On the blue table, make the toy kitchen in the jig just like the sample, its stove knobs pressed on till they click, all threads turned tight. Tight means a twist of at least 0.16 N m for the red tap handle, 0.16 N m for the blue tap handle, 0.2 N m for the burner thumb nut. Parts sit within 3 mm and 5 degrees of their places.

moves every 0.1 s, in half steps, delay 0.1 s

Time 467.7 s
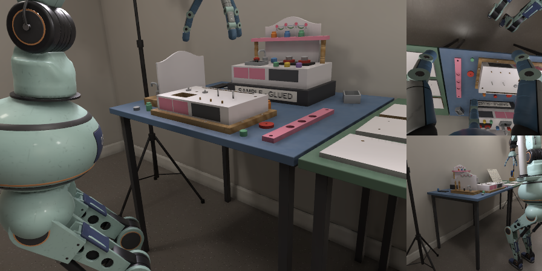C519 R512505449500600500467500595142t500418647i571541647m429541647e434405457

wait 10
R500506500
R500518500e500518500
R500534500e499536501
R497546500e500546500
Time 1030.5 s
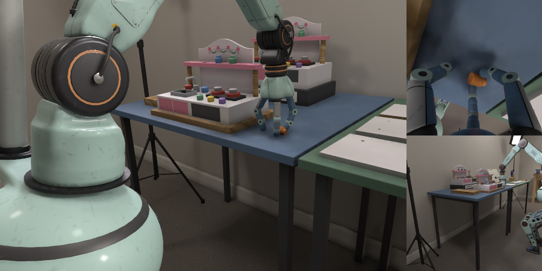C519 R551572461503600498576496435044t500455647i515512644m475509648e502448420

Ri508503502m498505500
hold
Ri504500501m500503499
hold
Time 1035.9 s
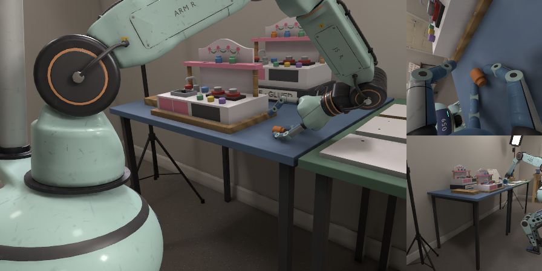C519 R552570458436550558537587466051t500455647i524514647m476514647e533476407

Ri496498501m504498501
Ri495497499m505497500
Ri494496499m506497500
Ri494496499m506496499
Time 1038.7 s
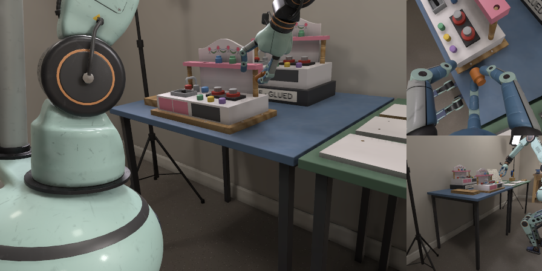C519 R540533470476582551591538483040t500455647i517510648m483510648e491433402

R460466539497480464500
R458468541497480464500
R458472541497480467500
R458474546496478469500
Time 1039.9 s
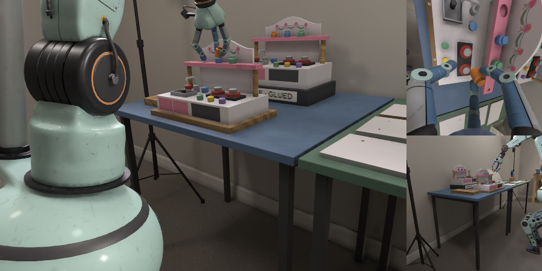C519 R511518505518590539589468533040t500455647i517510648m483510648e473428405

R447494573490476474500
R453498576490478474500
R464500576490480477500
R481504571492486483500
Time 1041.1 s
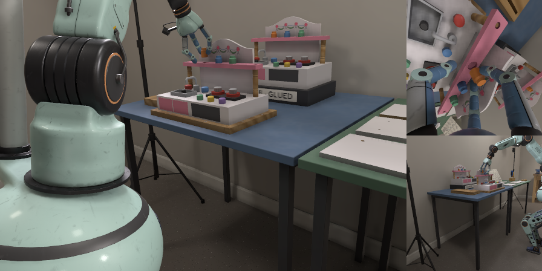C519 R501522541535587534563452561040t500455647i517510648m483510648e470445436

R503508503
R501506501
hold
hold
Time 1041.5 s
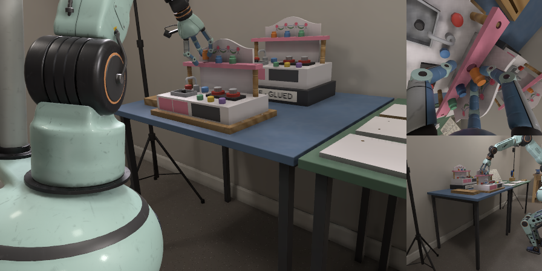C519 R501524542535587534563451560040t500455647i517510648m483510648e470446437

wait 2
R500500500499500501500
R501502499497500506500
R501504499497500506500
R500506500
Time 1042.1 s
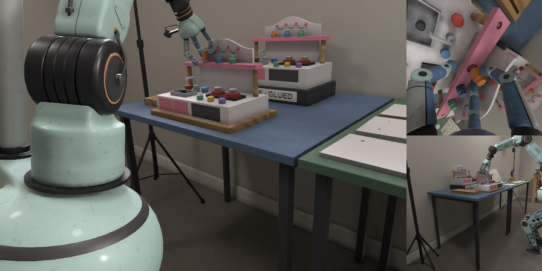C519 R502524542533588533564453561040t500455647i517510648m483510648e471446437

R500506500
R500506500
R500504500
hold
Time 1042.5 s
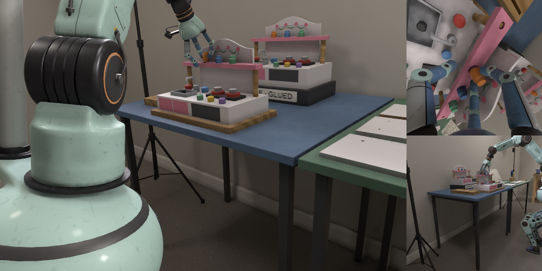C519 R502526541533589533564454561040t500455647i517510648m483510648e471447437

R500502500
R500504500
R500504500
R500504500
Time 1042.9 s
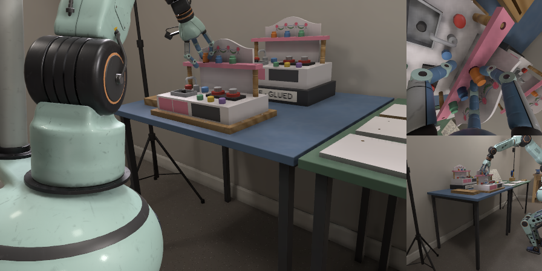C519 R502526541533589533564454561040t500455647i517510648m483510648e471447438

R500504500
R499504499
R499504499
R500504500
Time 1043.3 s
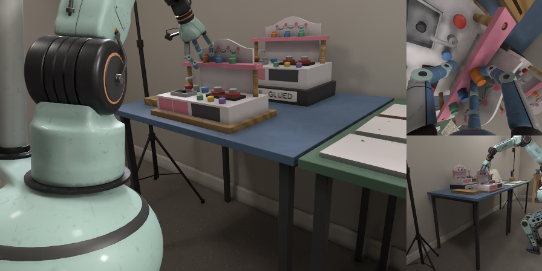C519 R502527541533589533564454561040t500455647i517510648m483510648e471447438

hold
R500504500
hold
R500504500
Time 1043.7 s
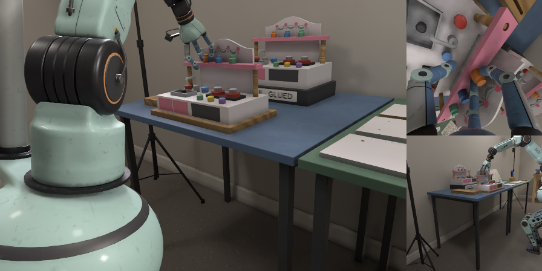C519 R502528541533589533564454561040t500455647i517510648m483510648e471447438

hold
hold
Ri505503500m495503500
Rm496502499
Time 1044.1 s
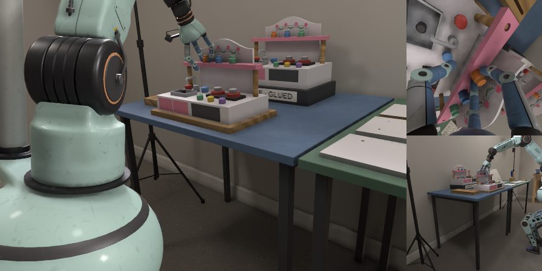C519 R502528541533589533564454561041t500455647i518510649m483510648e471447438

R500502500i504502499m496502499
Ri505502500m495502500
Ri503502499m495503500
Ri502501499m497502500
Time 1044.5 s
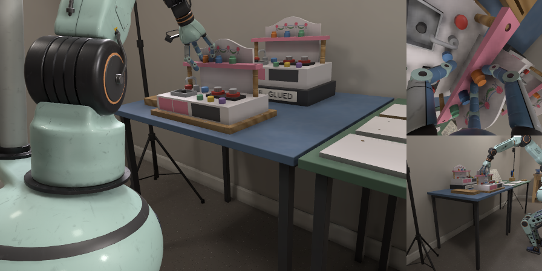C519 R502529541533589533564454561048t500455647i523513648m479512647e471447438

hold
Rm500500499
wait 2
R500498500m499500500
R499494499
R497490497
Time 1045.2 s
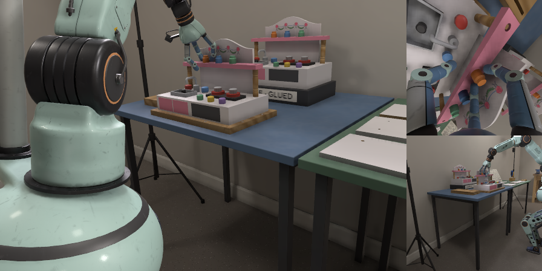C519 R502528541533589533564454561051t500455647i524514647m476514647e471447438

R497488497
R496484496
R495480494
R491466490499500501500
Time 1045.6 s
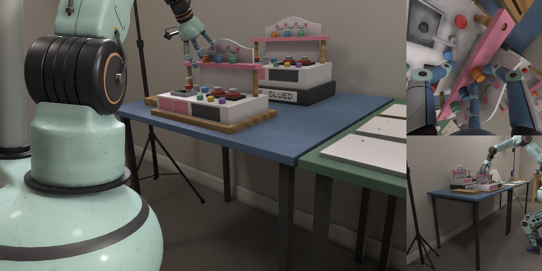C519 R501526541533589533564454561051t500455647i524514647m476514647e471446437

R487450485
R484446474497500503500
R480452464494500505500
R477456456491500508500
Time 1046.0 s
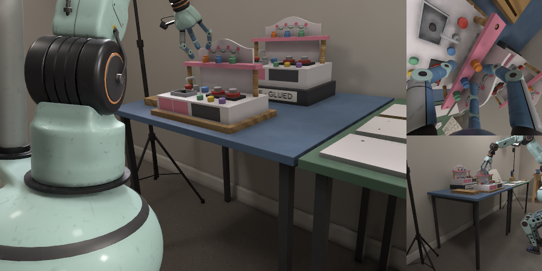C519 R498516537532589532565455562051t500455647i524514647m476514647e470442432

R477460451490500509500
R477462448490500509500
R477464451490500509500
R477462451488500511500
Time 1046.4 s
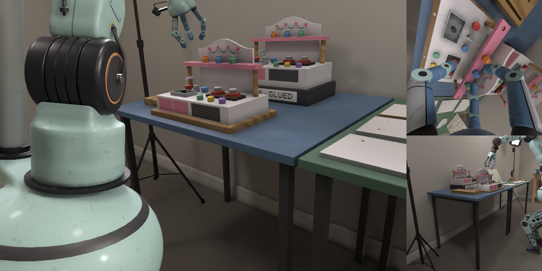C519 R493507527526593526567463564051t500455647i524514647m476514647e469436424

R478464449488500511500
R478466452490500512500
R478468455490500509500
R485474465493500507500
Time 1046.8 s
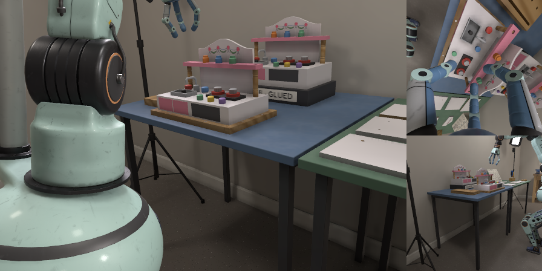C519 R488499516518596519570473567051t500455647i524514647m476514647e468432417

R490482477494500505500
R495492488
hold
hold
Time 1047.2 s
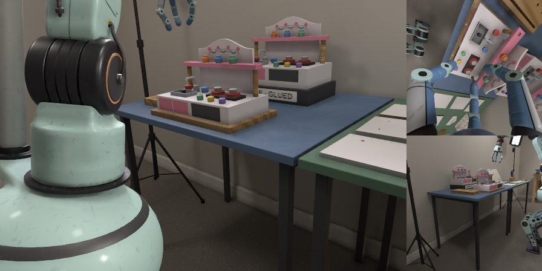C519 R485495510515598515570479568051t500455647i524514647m476514647e468430414

hold
hold
hold
hold
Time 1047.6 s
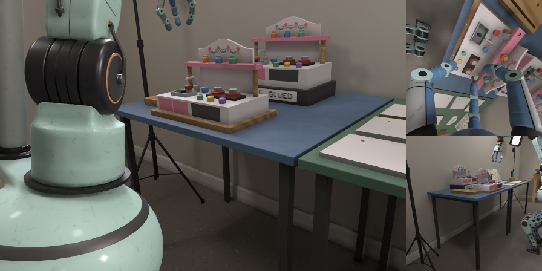C519 R485495510515598515570479568051t500455647i524514647m476514647e468430414

hold
hold
hold
hold
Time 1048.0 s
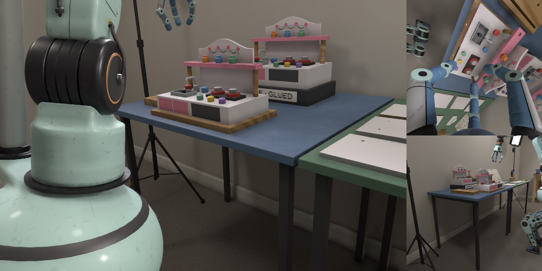C519 R485495510515598515570479568051t500455647i524514647m476514647e468430414

done
